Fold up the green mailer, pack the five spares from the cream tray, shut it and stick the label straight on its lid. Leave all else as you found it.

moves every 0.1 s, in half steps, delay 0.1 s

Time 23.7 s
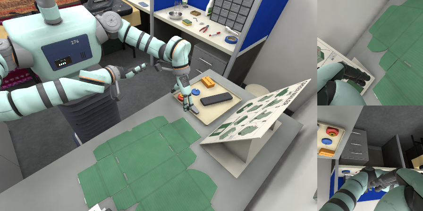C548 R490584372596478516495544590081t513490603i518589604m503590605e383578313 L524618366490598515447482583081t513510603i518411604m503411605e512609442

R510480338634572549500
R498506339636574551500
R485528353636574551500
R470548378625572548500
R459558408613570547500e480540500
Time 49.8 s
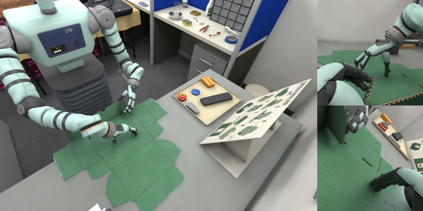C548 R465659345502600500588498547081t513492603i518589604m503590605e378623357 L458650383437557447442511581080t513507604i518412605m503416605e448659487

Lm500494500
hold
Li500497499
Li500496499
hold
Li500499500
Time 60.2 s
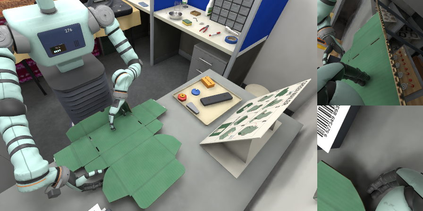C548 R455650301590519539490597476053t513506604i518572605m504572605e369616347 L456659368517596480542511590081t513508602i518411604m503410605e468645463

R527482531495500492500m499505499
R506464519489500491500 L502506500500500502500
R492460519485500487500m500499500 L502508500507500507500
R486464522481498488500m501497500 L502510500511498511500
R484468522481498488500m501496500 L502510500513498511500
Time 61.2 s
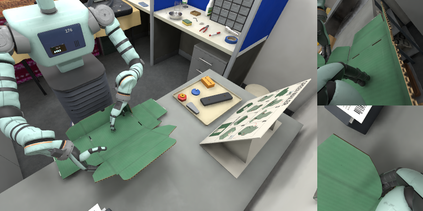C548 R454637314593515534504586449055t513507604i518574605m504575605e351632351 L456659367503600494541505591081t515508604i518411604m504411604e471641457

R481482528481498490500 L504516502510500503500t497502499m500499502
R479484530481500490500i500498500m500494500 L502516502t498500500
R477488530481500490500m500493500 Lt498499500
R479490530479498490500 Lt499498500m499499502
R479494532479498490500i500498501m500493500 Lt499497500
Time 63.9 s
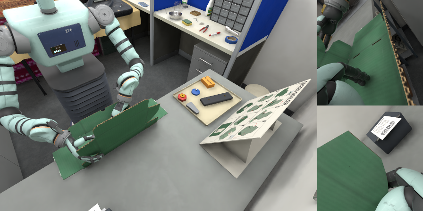C548 R449638319595509531524543413053t513507604i518573606m503572605e338641358 L456659367500600498541502591081t512507603i518411604m504410605e471640456

R441520436476486502500
R429516437472484503500e451464471 Lt503498501
R437520438472486503500e475482486
R464532443470490505500e508498497
R491542451469494509500e536508502
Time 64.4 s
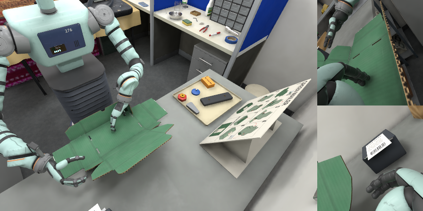C548 R434645302590520539535522409053t513507604i518573606m503572605e330634352 L456659367500600498541502591081t512508603i518411604m503410605e471640456

R516550458469498511500 Lm497498500
R533550471471502509500 Lt504498500
R542536494477504506500
R540518516486502505500 Lm497498501
R525498532503500506500 Lm497498501
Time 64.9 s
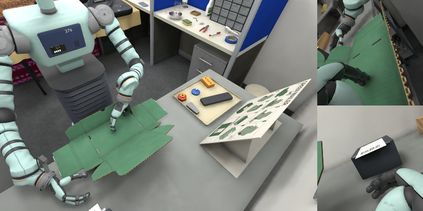C548 R440657295587535533535501406053t513507604i518573606m503572605e342637354 L456659367500600498542502591081t513508603i518411604m503410605e471640456

R510484537513498507500 Lt504498501
R499480534519494508500
R495482531521494510500t500499500
R497486528521494512500 Lm497498501
R499488528522496514500t500499501
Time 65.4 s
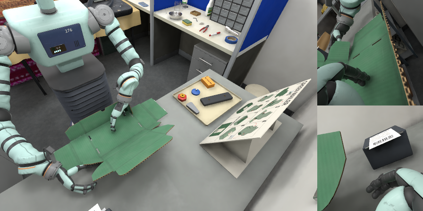C548 R441654304583537541538517409053t513507604i518573606m503572605e336633350 L456659367500600498542502591081t513508603i518411604m503410605e471640456

R503490530522496514500
R509492531520494514500 Lt505498500
R518492538515492513500t501497500
R524492540509490511500
R517496524505494508500
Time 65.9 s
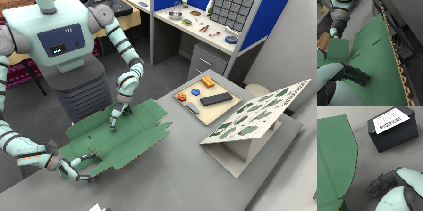C548 R444651314576538552539537416053t512507605i518573606m503572605e337629347 L456659367500600498542502591081t514508603i518411604m503410605e471640456

hold
hold
Lt503498501m498499501
Rt501498499
Rt501499499
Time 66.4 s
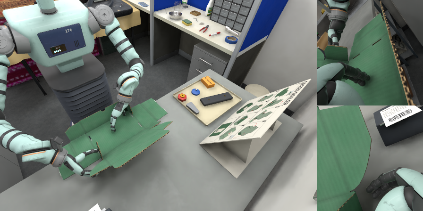C548 R445651316574539554539539417055t512505605i518573606m503572605e338629347 L456659367500600497542502591081t514508603i518411604m503410605e471640456

R502500500
hold
hold
hold
Rt501500501
R507498507496498498500
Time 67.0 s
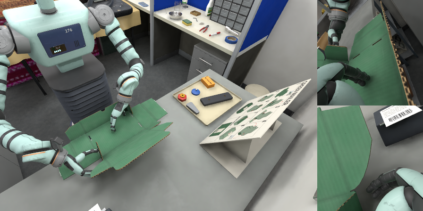C548 R445651316574539554540539417055t513505604i518573606m503572605e338629347 L456659367500600497541502591081t514508603i518411604m503410605e471640456

R516498522490496497500t500501501 Lt502498500
R517500526483494494500
R508500521479492490500 Lm498499500
R502498518479492490500
R499500514481492490500
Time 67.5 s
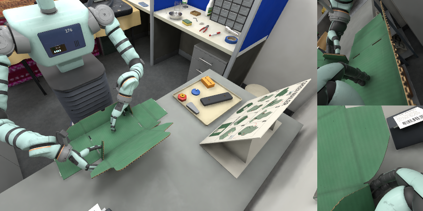C548 R447652321574543552547523415054t513506605i518573606m503572605e337632349 L456659367500600498541502591081t514508603i518411604m503410605e471640456

R499500514481492490500
R499500514479492490500 Lm498500501
R499502514479492490500t499500499
R499504514479492492500i500499499
R499504512479492492500
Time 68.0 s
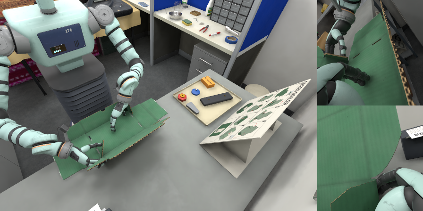C548 R447652325574547549555501416054t513506604i518573605m503572605e334636352 L456659367500600498541502591081t514508603i518411604m503410605e471640456

R501504512481492492500 Lm498500502
R501504512483492494500 Lt501498501
R501504512483492494500
R503504512483494494500
R503504510485494495500i500499501
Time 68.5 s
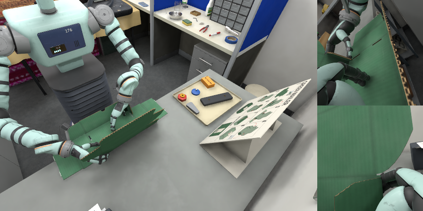C548 R447654327574550545560483422054t513506604i517573605m503572605e333638354 L456659367500600497541503591081t513508603i518411604m503411605e471640456

R505504510488494497500
R505506512488494497500t500500501
R505506512487494495500 Lt501497500
R505504512487494495500i501498500
R505506510488494497500i501498500
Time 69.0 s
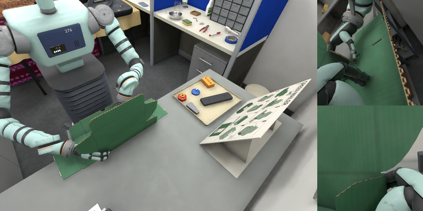C548 R447655330574552543563471428054t512506605i517573605m503572605e333639356 L456659367500600497541503591081t513508603i518411604m503410605e471641456

R505512508490494497500
R503516506
R500522502
R500522500
R502518502t494497499 Lm498500500
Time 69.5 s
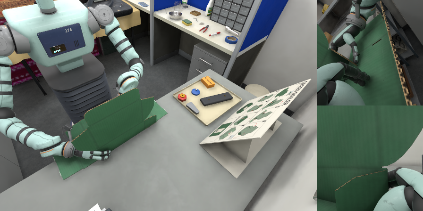C548 R447658330573553543564467431050t520510605i518572605m503572605e335641358 L456659367500600497541503591081t513507603i518411604m503410606e470640456

Rt490495499 Lm499500500
hold
Rt487494499i499499500
Rt486493499 Lm499501501
Rt484492499
Rt483492499
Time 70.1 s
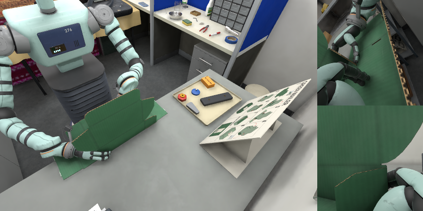C548 R447658330573553544564468431050t521509604i517572605m503572605e335642358 L456659367500600498541502591081t513508603i518411604m503410605e471640456

R502510502t481492499
R502510502496500500500t479492499 Lm499501502
Rt478492498
Rt476491498i501500500
Rt475491497
Rt474491496 Lm500502501
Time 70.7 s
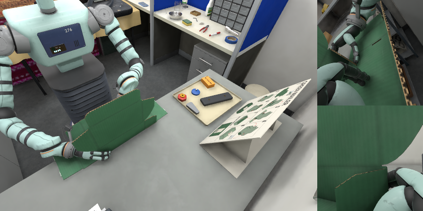C548 R447658330573552544564468431051t519509605i518572605m503572605e335641358 L456659367500600498541502591081t513507603i518411604m503410605e471640456

Rt474491496
Rt473490495
Rt472491495 Lt502498500
Rt471491494
Lm500503502
Rt471491494i500501500
hold
Rt472491494
Rt474491494 Lm500504502
hold
Lm499505501
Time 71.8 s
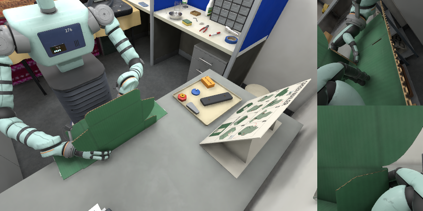C548 R447657330573552544564468430053t517508604i517573605m503572605e335641358 L456659367500600497541503591081t513507602i518411604m504409605e470640456

Rt475491495i501499501 Lt501496502i500504501
Rt477491495 L506500497506498499500t500486503i500510501m500509500
L510476499506496499500t500481502i500514501m500513500
Rt477490495 L516442496502492500500t499486501i500512500m500512500
R498514504t478491495 L518416496500490500500t499493500i500511500m500512500
Rt479491495i500498499 L522410500500488504500t500501500i500505500m500511500
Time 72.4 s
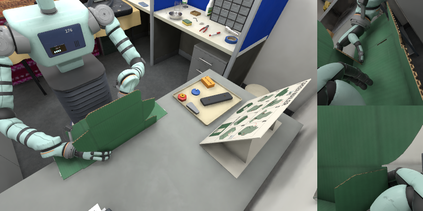C548 R448658330573552544564468430054t520506604i518573606m503572605e334641358 L459651366500600499537501593054t513491605i518426605m503422605e475635453

Rt480491496 L526416503499484508500t500501500i500505500m500505500e527464489
Rt481492496 L535444509496474517500t500500499m500504500e515488507
Rt482492497 L542478514492468525500t500498500i500502500
Rt483491497i499500500 L544496518491464531500i500502500
Rt483490497 L544500518491462531500t501485498i500510499m500506499
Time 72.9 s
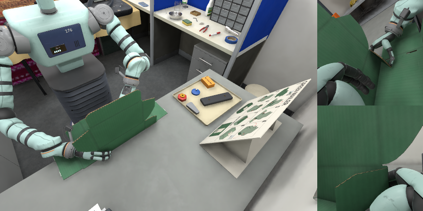C548 R448658330573552543564468430053t520506603i518572605m503572605e334641358 L468636369485599494514509599046t513490605i518432605m503431605e480633458

Rt485490497 L542502518491462531500t500499500i500499500m500501500
L542502518491464531500i500497500
Rt487490498 L542502520491464529500
Rt487490498 L540502520489464529500e479530532
L540502518489462529500e477530526
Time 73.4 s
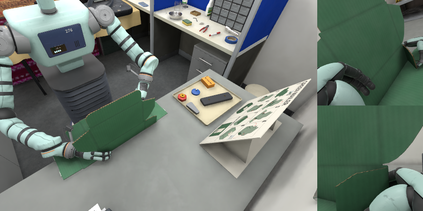C548 R448658330573552543564468430054t521506602i517572605m503572605e334641358 L479636373462589475475516595043t513488605i518433605m503433605e477640468

Rt487491498i500501500 L540502518491462531500e478526524
Ri501501501 L540502520491464531500
L540502520491464529500
Rt486491499 L538502518491462529500
Rt488491499i500498500 L538502518491462529500
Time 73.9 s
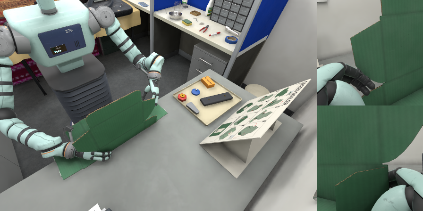C548 R448659330573553543564467431056t521505601i518574606m503572605e334642358 L491636378451572451439511578044t513489605i518432605m503433605e471647475

L545510508489468531500
Rt487491499 L555522490485472532500
L563532468484484524500e486502463
Ri500499500 L565542447483496516500
Rt486491499 L562548435481502514500
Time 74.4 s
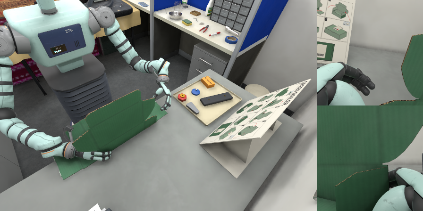C548 R448659330573553543564467431055t521505600i518573606m503572605e334642358 L506642374447550432421500561044t513489605i518432605m503433605e468648470

L558546434483504512500
Rt485491499 L521532446487502509500
L468516461491500507500
Rt484491499 L441504490494502503500
L438500518496504500500
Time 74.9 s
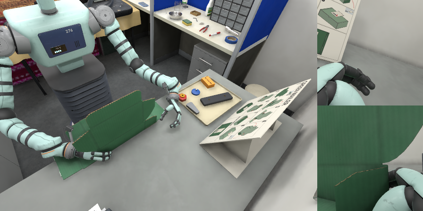C548 R448659330573553543564468431055t521505601i518573606m503572605e334642358 L510651360440535428423499564044t513489605i518432605m503433605e466645460

Rt483491499 L436498527498510500500
L434498519500516500500
Rt483491499 L432498499500518500500e493508515
Rt482492498 L436498478500518500500e500498498
Ri499499499 L444498459500516502500t500502500e502490476
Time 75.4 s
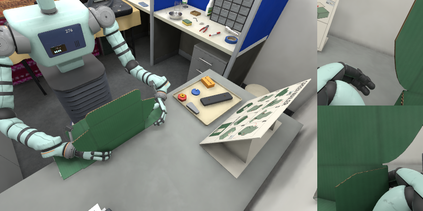C548 R447658330573553543564468431055t520505601i518573606m503572605e334641358 L491651363433535435431500572043t513488605i518432605m503433605e461650466

Rt481492498 L454498446500514502500e513482465
L472498444500508500500e516478462
Rt480492498 L489498451
Ri501500500 L497498468
L499498488
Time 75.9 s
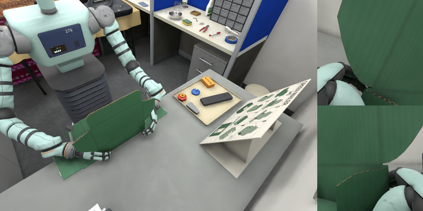C548 R448658330573552543564468430054t520505601i517572604m503572605e334641358 L483651350427534441437500578045t512490605i518432605m503433605e464646457

Rt479492498i501500501
L500498500500500500500t501499500
Rt478492498
Rt478493498 Lt501498499
Lt501500499i500498500m500498500
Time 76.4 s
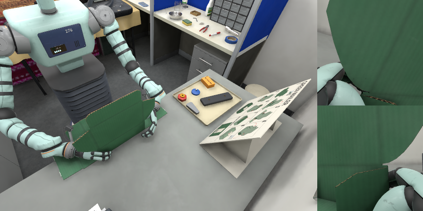C548 R448658330573552544564468430055t520505601i518573605m503572605e334641358 L483651350427534441437500578045t512490605i518432605m503433605e464645457

Rt477493497 L500498518t501506500i500493500m500493500
L502496542t501513500i500488500m500487500
L516492563502500498500t501518500i500484500m500484500
Rt476493497 L536484575505500493500t500518498i500486499m500485500
L538472579506504483500t499509498i500491498
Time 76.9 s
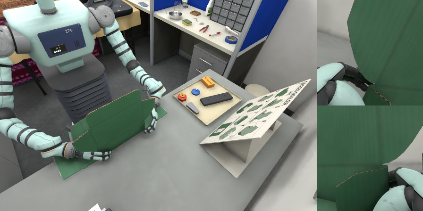C548 R447658330573552544564468430054t519506601i518573605m503572605e334641358 L486650360428536441436500577077t514506604i518416606m503418606e466648468

Rt476493497 L528462580505510469500t499502499i500497499
Ri501499500 L513472573498518460500
Rt475493496 L498494562490526457500
L490508557484530457500e489510535
L488512558482530458500
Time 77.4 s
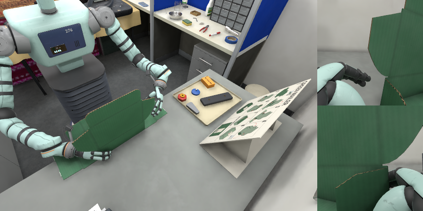C548 R448658330573552544564468430054t519506601i518572605m503572605e335641358 L491645380436558449452521585081t513511603i518412605m503411605e470648482

Ri500499500 L486512558481532456500
Rt474494496 L486514558481532456500
L488514558480530458500
L488512558480530458500
L486512558481532456500
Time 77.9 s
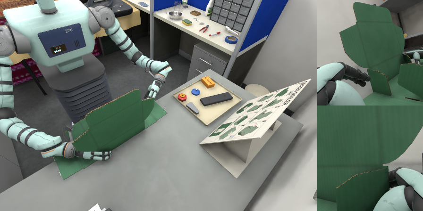C548 R448658330573552544564468430054t518505601i518572605m503572605e335641358 L487650397450573453492550586081t513511603i518412605m503411605e466650493

Rt474494496 L486514558481532456500e487504531
L484524560478526458500e469514531
Rt473494496 L482538562472518461500e449522535
Ri500500501 L483558552467502475500e416532525
L485578534461482496500
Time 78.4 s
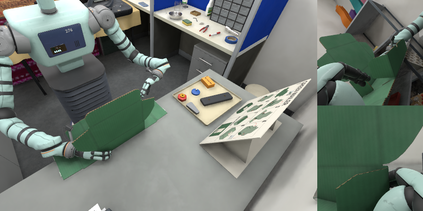C548 R448658330573552544564468430054t518506601i518572605m503572605e335641358 L484658414470577444531563571081t513511603i518412605m503411605e453656502

L484590522459470508500e389532495
Rt473495495 L487590513459468514500e418518500
Ri500500499 L507566489469474511500e473506491
Rt472495495 L530536461484484506500e523500474
L536496454496494502500
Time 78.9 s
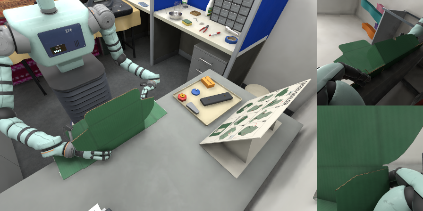C548 R448658330573552544564468430054t517506601i517573606m503572605e335641358 L484678415482551416511586549081t513511603i518412605m503411605e439660499

L528460463
Rt472495495 L516432474510502497500
Rt471495495i500499500 L503414486519506494500m500499500
L493414489530504499500
L486420483537500508500
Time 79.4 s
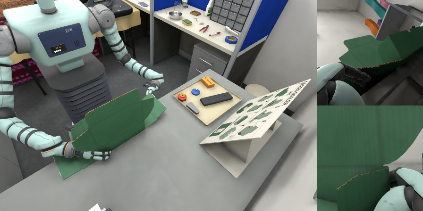C548 R448658330573552544564468430054t517506601i517573605m503572605e335641358 L489664407482559421513581558081t513511603i518412605m504411606e449657502

L480438480530488521500m500499499
L474460479516474535500
L478478484505476528500i500497499
Ri501499501 L491490493
Li501496498
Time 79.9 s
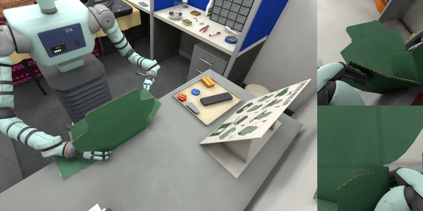C548 R448658330573552544564468430054t517506601i517573605m503572605e335641358 L484652403479569431488568572081t513511603i517413605m504410605e452655507

hold
L498498498i501496498
hold
Li501494498
Ri501500499 L496498496
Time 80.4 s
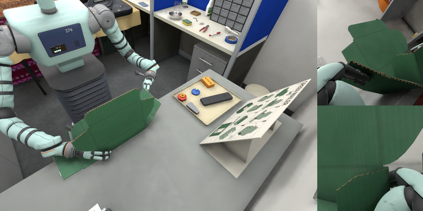C548 R448658330573552544564469430054t517505601i518572606m503572605e335641358 L484652403479569430488569572081t513511603i517413605m504410605e452655507

hold
L496496496
Li501497499
hold
Li501498499
